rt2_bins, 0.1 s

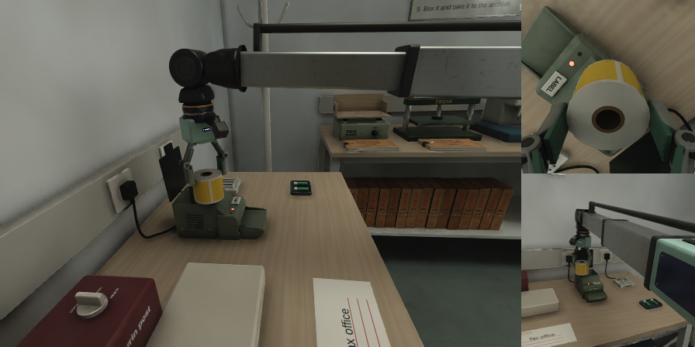R 1005 -78 175, 0 0 -100, 71 70 0, 69. Base. Camera 817 456 401, 11 -92 -38, -99 -10 -4

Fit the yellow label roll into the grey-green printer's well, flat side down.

0 134 122 128 128 128 128 96 128 128 128
